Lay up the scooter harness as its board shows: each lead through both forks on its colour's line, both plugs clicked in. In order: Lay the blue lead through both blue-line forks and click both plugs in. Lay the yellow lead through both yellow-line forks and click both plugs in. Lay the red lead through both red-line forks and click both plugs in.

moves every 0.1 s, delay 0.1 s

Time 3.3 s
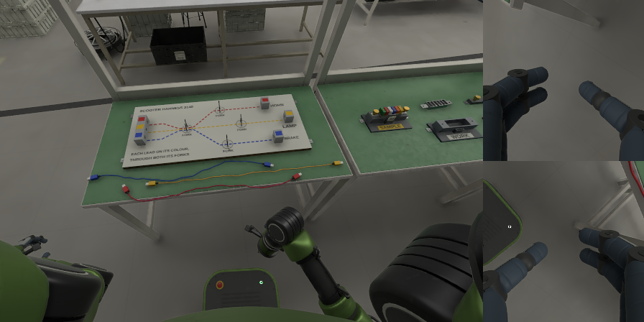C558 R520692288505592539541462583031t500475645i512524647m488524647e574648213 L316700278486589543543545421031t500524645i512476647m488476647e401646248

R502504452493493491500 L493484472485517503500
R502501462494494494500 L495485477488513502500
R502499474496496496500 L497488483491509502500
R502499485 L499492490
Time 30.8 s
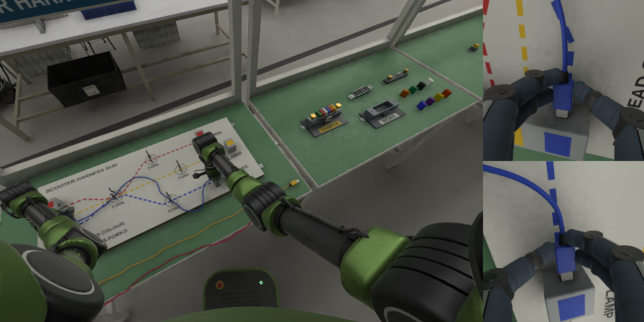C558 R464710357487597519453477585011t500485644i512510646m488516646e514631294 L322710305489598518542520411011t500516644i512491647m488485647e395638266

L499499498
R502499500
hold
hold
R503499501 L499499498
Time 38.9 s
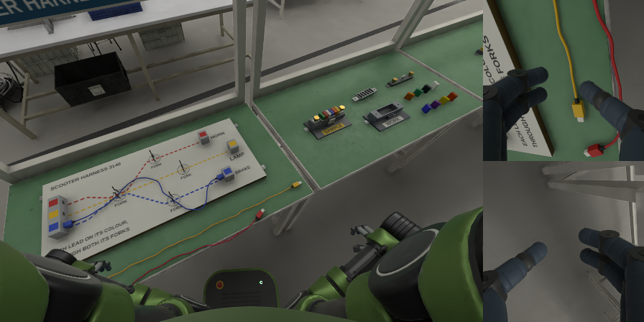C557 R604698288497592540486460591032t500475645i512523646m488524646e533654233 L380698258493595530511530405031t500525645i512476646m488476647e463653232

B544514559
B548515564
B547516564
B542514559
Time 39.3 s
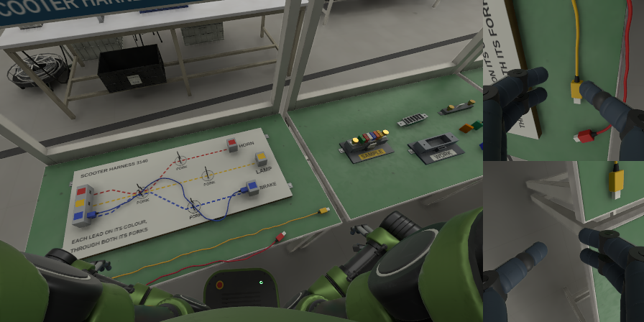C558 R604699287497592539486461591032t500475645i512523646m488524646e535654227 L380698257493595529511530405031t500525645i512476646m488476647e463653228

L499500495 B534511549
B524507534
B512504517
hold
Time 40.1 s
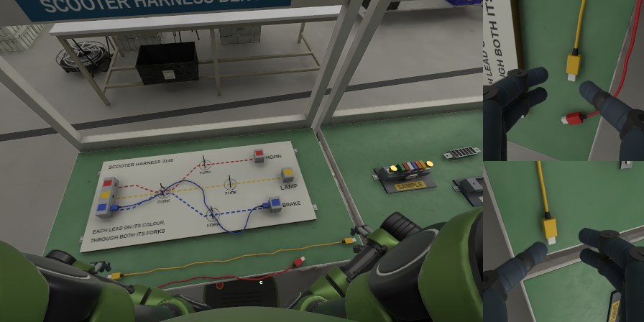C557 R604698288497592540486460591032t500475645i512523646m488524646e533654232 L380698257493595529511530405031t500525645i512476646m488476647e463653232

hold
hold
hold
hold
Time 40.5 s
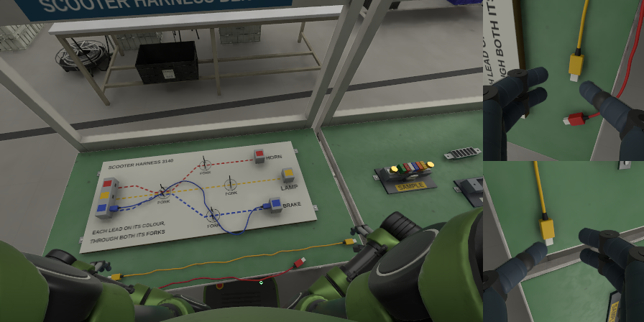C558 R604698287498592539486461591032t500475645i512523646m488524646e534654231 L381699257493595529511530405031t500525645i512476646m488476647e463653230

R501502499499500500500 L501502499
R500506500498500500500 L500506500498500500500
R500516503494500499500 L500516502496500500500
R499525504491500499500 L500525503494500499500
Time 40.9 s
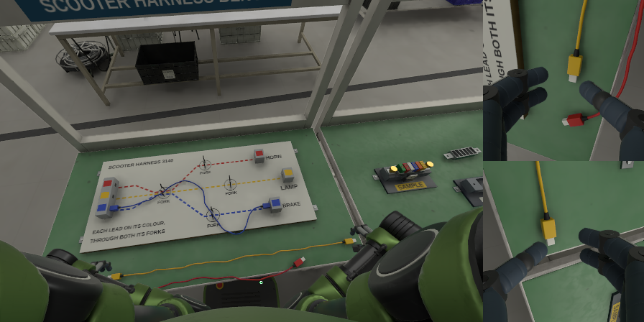C558 R604700288498592538486462591032t500475645i512523646m488524646e534654232 L380700257493596528511529405031t500525645i512476646m488476647e463653231

R499534506487500498500 L501534504492500499500
R499539506486501498500 L501539504490500499500
R500538506486501498500 L501538503490500499500
R500534504487501498500 L501534502491500499500
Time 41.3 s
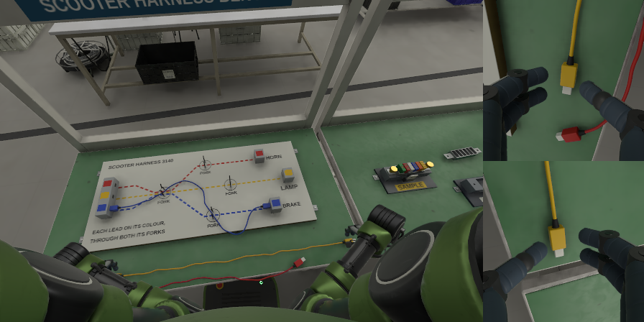C558 R604710289499597525486475596032t500475645i512523646m488524646e539654232 L381710258494598520511520403031t500525645i512476646m488476647e461653229

R500526503489500498500 L500526501493500499500
R499519501492500498500 L500519501495500500500
R500511501495500499500 L500512500
R500507500497500500500 L500507500498500500500
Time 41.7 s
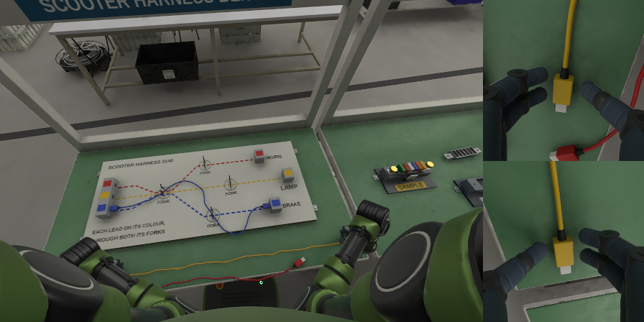C558 R604719290502599514486487598032t500475645i512523646m488524646e543655235 L381719258495599512511512401031t500525645i512476646m488476647e458654229

hold
hold
hold
hold
Rt500504500i500496500m500495500 Lt500495500i500504500m500505500
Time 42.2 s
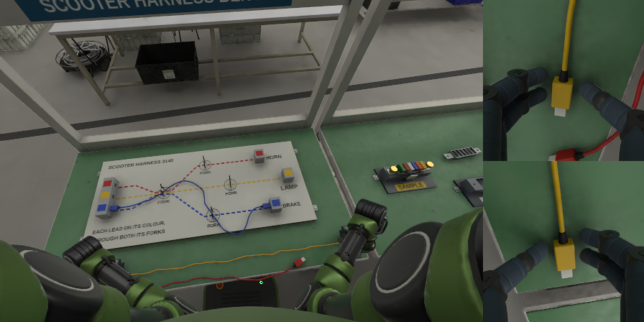C558 R604720290501599512486489598031t500476645i512523646m488524646e544655236 L381720259495599510512511401031t500525645i512476646m488476647e457654229

R499501499 L500501499
Li500504500m500505500
Rt500504500i500496500m500495500 Lt500495500i500504500m500505500
Rt500504500i500496500m500495500 Lt500496500i500504500m500505500
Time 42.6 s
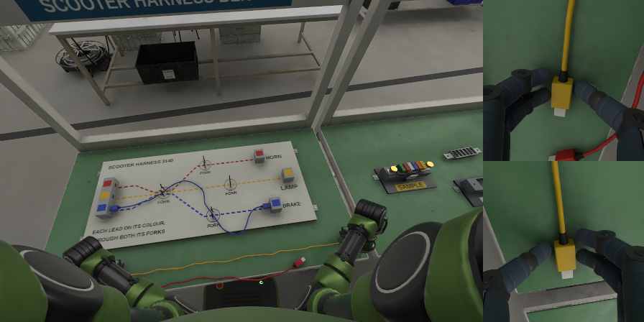C558 R604720290501599512486489598023t500479645i512520646m488519646e544655236 L381720259495599510512511401022t500520645i512480646m488481647e457654229

Ri500496500 L500501500t500496500i500504500m500505500
Rt500504500i500496500m500495500 Lt500501500i500504500m500501500
Rt500499500i500496500m500501500 Lt500501500i500504500
Ri500496501m500501500 Li500504500
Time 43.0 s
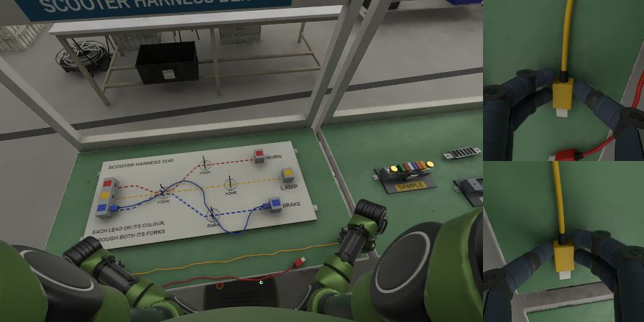C558 R604720290501599512486489598017t500482645i512516646m488516647e544655236 L381720259495599510512511401017t500518645i512484646m488483647e457654229

Rt500498500i500496500 Li500504500
Ri500495500 Li500505500
Ri500495500 Li500505500
Ri500495500 Li500505500
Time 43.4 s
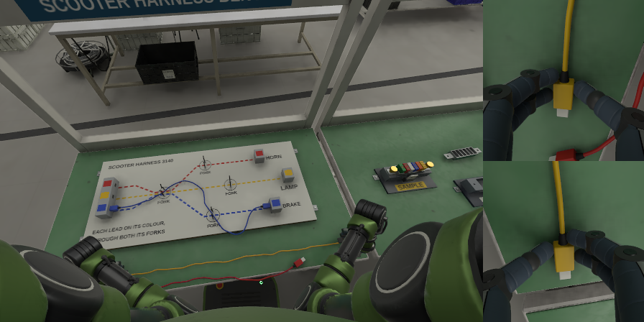C558 R604720290501599512486488598016t500481645i512511647m488518647e544655236 L381720259495599510512511401016t500518645i512487647m488483647e457654229

Rt500502500i500498499m500497499 Li500506499
Rt500511496i500492496m500490496 Li500507499
Rt500519492i500487493m500484494 Li500507499
Rt500521490i500485492m500484493 Lt500493498i500508497m500507498
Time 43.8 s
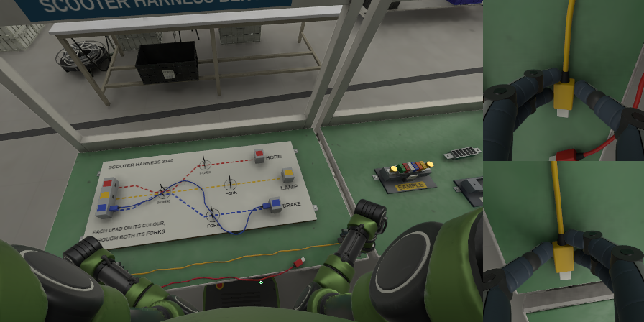C558 R604720290501599512486489598012t500483645i512509646m488516646e544655236 L381720259495599511512511401015t500519645i512490648m488483647e457654229

Ri500484492m500483493 Lt500484493i500513493m500513495
Lt500478490i500518491m500517493
Lt500478490i500518491m500517493
Lt500482492i500516492m500515494
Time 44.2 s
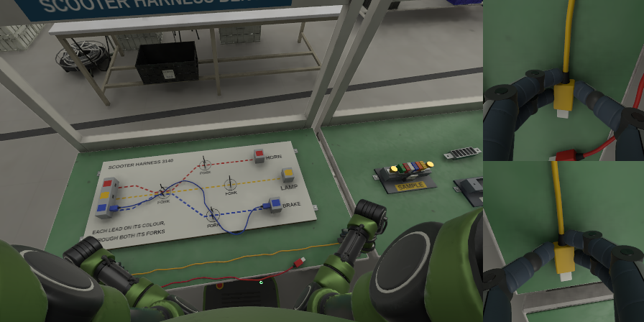C558 R604720290501599512486488598011t500484644i512509646m488515646e544655236 L381720259495599511512511401011t500517644i512491647m488486646e457654229

R500500500 Lt500486495i500513495m500511496
hold
hold
R500498499501500500500 L500499499501500500500i500513494
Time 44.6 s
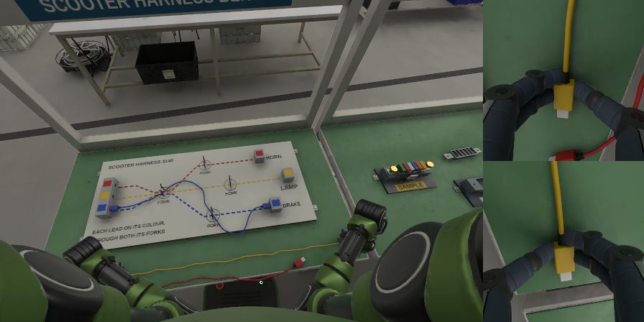C558 R604720290501599512486488598011t500484644i512509646m488515646e544655236 L381720259495599511512511401012t500517644i512491647m488485646e457654229

R500495500502500500500 L500495500502500500500
R501487503506500501500 L500488503506500501500
R501479508510500501500 L501479508510500501500
R503471519515499503500 L501471520514501501500
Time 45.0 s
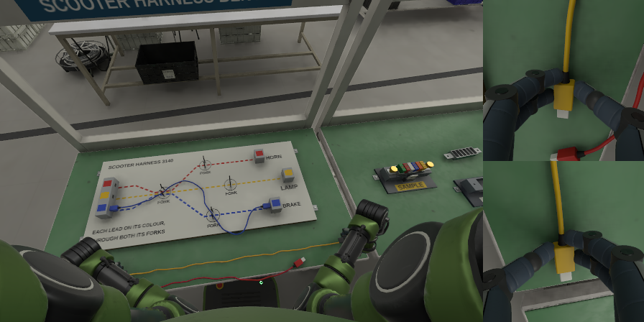C558 R604718291501599515486485598011t500484644i512509646m488515646e544655235 L381718259495599514511515402012t500517645i512491647m488485646e458654229

R504465531518499503500 L502465531518501501500
R505461543521499504500 L501461543521502501500
R506459550522499504500 L501459550522502502500t500484494i500514494m500512496
R506459555522499505500 L501458554523502502500t500482493i500515493m500514495
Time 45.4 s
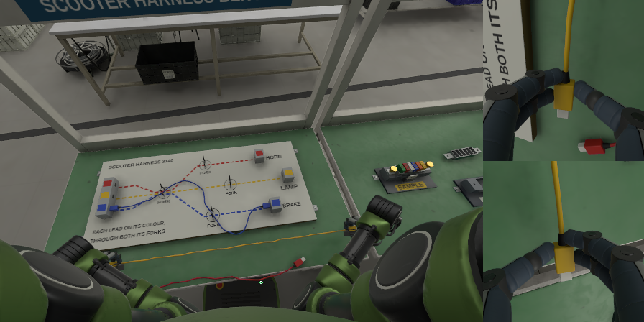C558 R605707301497594534486466593011t500484644i512509646m488515646e544655236 L381707270494594533510533406011t500517645i512491647m488485646e459654229

R506459557522499505500 L502459556523502501500t500480491i500517491m500516493
R506463559520499504500 L502463558521502501500t500479491i500518491m500517493
R506468561517499503500 L502468561518501501500
R506475564512499502500 L501475564514501501500
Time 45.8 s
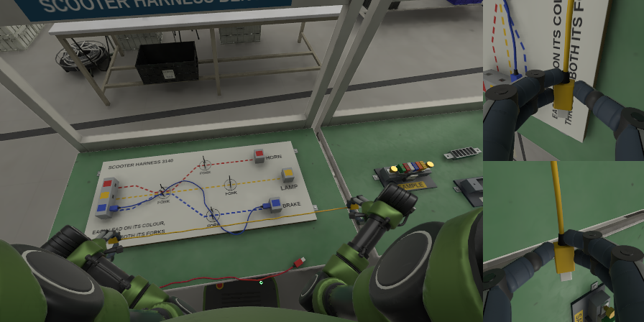C558 R606695320492584554487445583011t500484644i512509646m488515646e549656242 L382695288493584554507554416011t500517644i512491647m488485646e457654228

R506482567508499502500 L501482568511500501500
R506487570504500501500 L502488570507500500500
R506492572500500500500 L502493571505500500500
R506495573497501499500 L502496572
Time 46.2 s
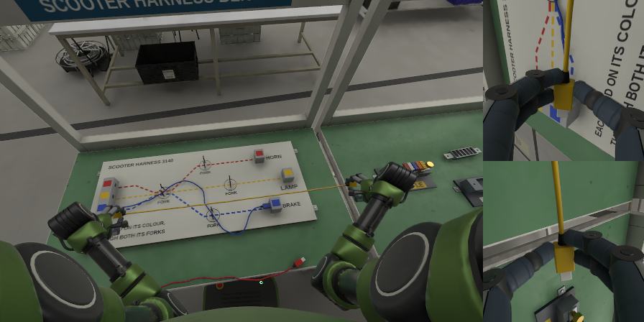C558 R608689341490579561488438578011t500484644i512509646m488515646e558655253 L383689310493578563507563423011t500517644i512491647m488485646e448655231

R505497573495501499500 L502498572
R505497573492501498500 L502499572500500500500
R505498572490500498500 L503499572498500500500
R505500573488500497500 L503501572496499500500
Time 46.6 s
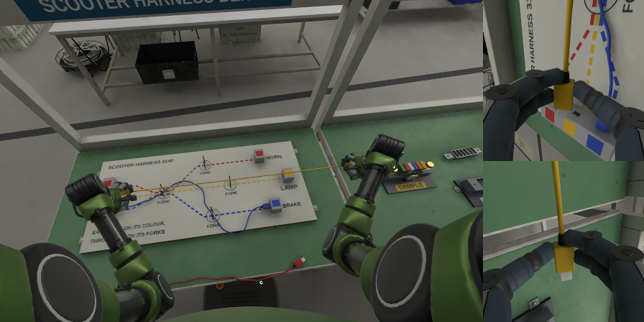C558 R609689364491582556487443581011t500484644i512509646m488515646e568650271 L384688333493577564506564423011t500517644i512491647m488485646e438656241

R505502572488500497500 L502503572495499500500
R505504568489501497500 L502505568494499500500
R504505560491501498500 L502506561493500500500
R503503544493501498500 L501504545494500500500
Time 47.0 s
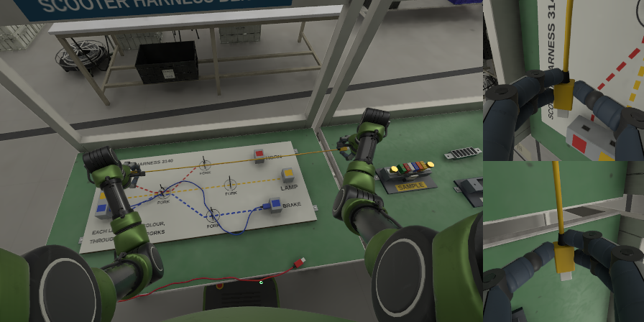C558 R611690386493589545486454588011t500484644i512509646m488515646e576636295 L385690355493580559507559420011t500517644i512491647m488485646e429653259

R502501528 L500502529
R502500513 L499501514
R502499504499500499500 L498500505499499500500
hold
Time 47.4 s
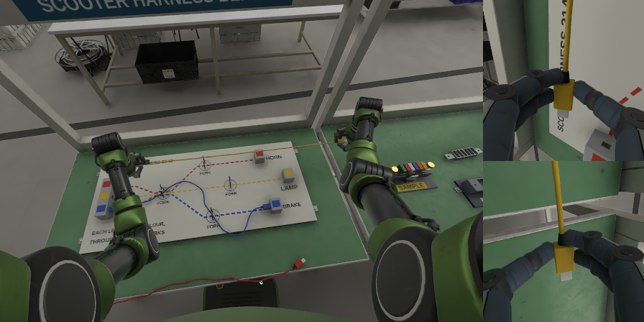C558 R611691395493591541486459590011t500484644i512509646m488515646e579623308 L386691364494583556507556417011t500517644i512491647m488485646e425648269

hold
hold
hold
B499501500
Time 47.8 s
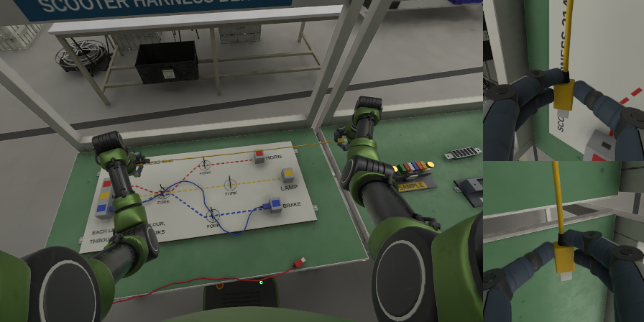C558 R611691396493591540486459590011t500484644i512509646m488515646e579621310 L386691365494583555507556417011t500517644i512491647m488485646e424648271

B492504500
B479510500
B465516501
B455520501
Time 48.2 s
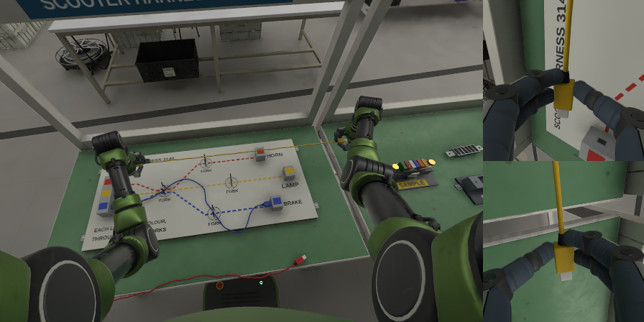C558 R610692394493591540486460590011t500484644i512509646m488515646e579621308 L385691363493583555507555417011t500517644i512491647m488485646e424648269

B452521501
B457519501
B467515501
L500503507499500501500 B481508500
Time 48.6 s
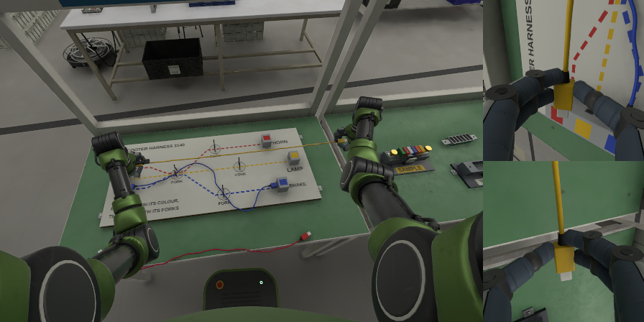C557 R612689398494591541486458590011t500484644i512509646m488515646e581622315 L386690366494583556508556418011t500517644i512491647m488485646e427649276

hold
hold
hold
hold
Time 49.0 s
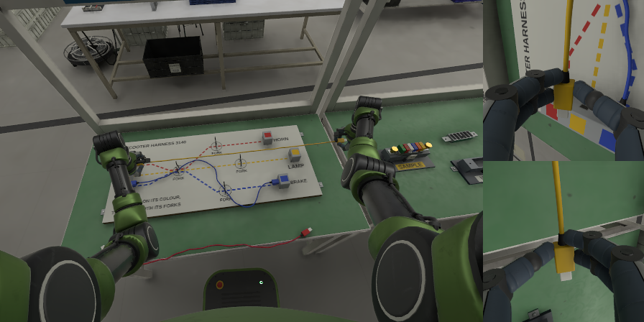C558 R611691396494591540486459590011t500484644i512509646m488515646e579620310 L386691365494583555507555417011t500517644i512491647m488485646e424648271

hold
hold
hold
hold
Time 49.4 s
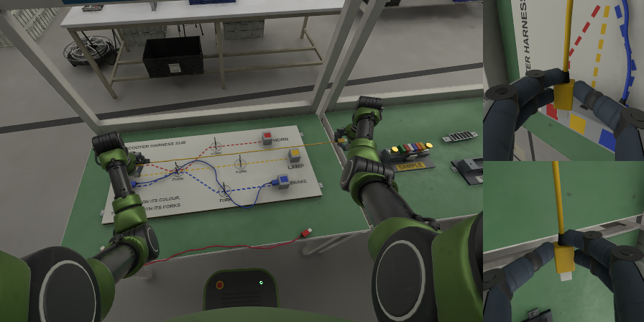C558 R611690396494591541486459590011t500484644i512509646m488515646e579622310 L386691365494583556507556417011t500517644i512491647m488485646e425648271

hold
R502502500
hold
hold
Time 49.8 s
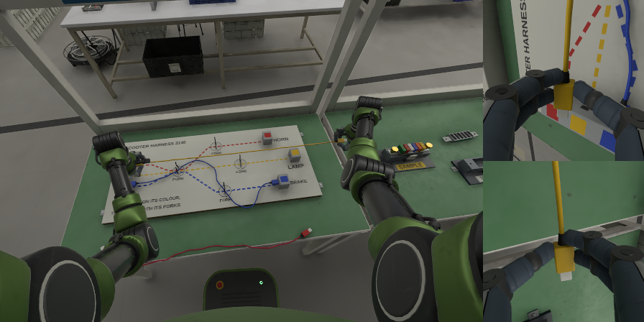C558 R611691396493591540486459590011t500484644i512509646m488515646e579621310 L386691365494583555507556417011t500517644i512491647m488485646e424648271

hold
R499498497500500500500 L499499498500500500500
hold
hold
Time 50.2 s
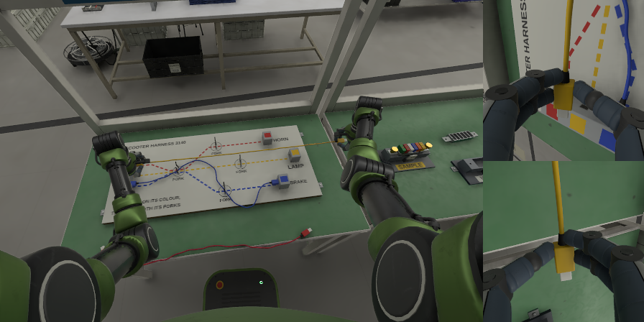C558 R611691396493591541486459590011t500484644i512509646m488515646e579621310 L386691365494583555507556417011t500517644i512491647m488485646e425648271

hold
hold
hold
R501501497 L499502498499500500500
